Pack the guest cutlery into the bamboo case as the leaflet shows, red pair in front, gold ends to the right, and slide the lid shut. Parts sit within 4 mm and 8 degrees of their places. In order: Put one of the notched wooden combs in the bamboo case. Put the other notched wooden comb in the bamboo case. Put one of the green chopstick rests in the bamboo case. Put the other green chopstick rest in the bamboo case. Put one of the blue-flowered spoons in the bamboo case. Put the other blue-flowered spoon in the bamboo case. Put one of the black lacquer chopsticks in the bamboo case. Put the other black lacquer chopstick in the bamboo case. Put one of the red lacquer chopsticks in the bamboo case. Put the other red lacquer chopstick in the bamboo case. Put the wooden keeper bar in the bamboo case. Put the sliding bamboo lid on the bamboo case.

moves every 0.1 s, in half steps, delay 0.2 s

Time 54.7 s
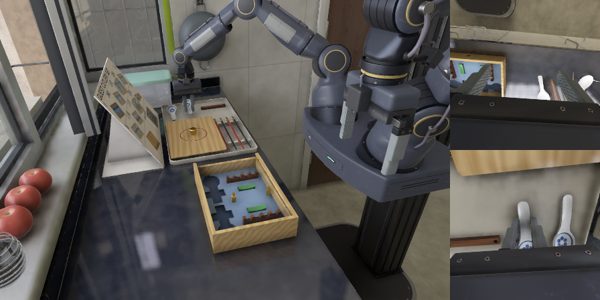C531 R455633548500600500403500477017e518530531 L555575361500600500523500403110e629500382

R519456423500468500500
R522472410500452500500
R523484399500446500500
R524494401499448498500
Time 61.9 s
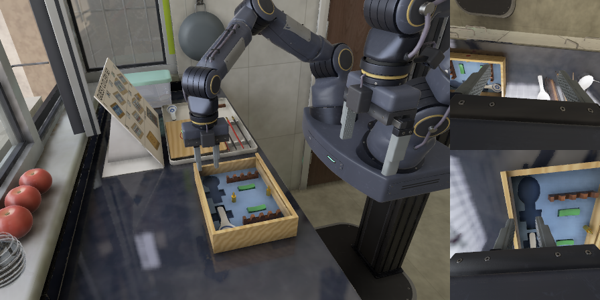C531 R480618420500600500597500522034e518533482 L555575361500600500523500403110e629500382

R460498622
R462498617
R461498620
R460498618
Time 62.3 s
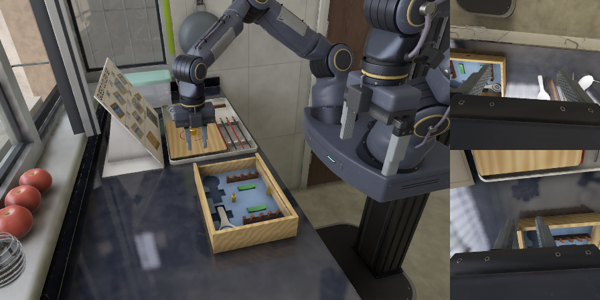C531 R471618447500600500597500522034e516528501 L555575361500600500523500403110e629500382

R461498620
R462498617
R461500620
R461498620e503514559
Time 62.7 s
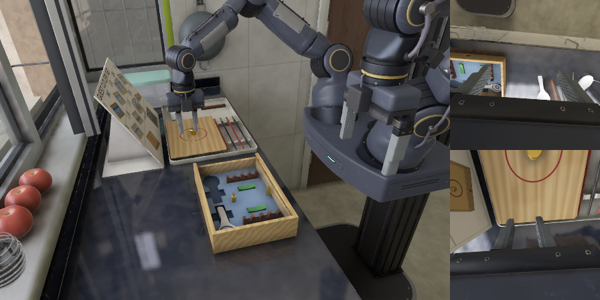C531 R462618473500600500597500522034e517526516 L555575361500600500523500403110e629500382

R460498618
R461498620
R461498620
R462500617
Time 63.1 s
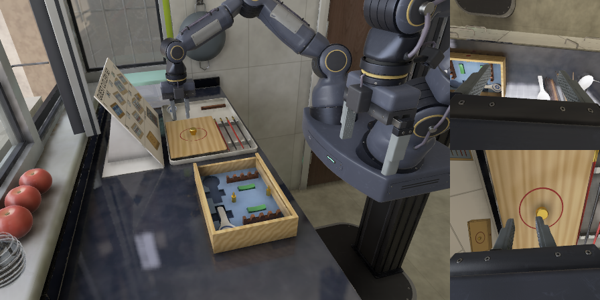C531 R453618499500600500597500522034e518528529 L555575361500600500523500403110e629500382

R461502620
R463504613
R465510604
R471518588
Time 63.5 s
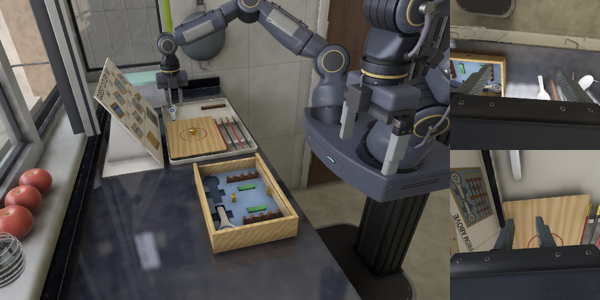C531 R443618528500600500597500522034e517536540 L555575361500600500523500403110e629500382

R478524568
R485528547
R492526525
R499520511
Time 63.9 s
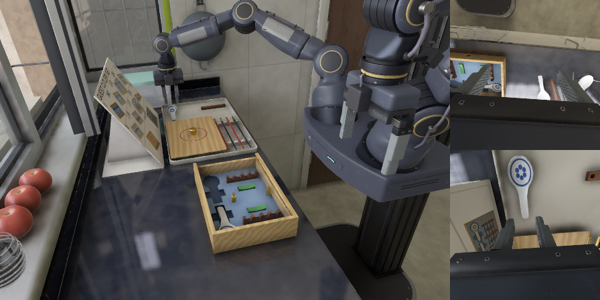C531 R438623543500600500597500522034e515544542 L555575361500600500523500403110e629500382

hold
hold
R501498498
hold
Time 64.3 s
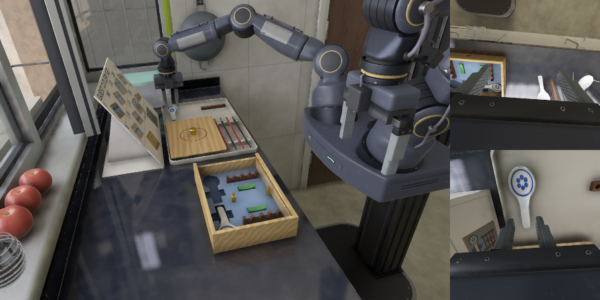C531 R437627545500600500597500522034e513547543 L555575361500600500523500403110e629500382

hold
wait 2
R503498497
hold
hold
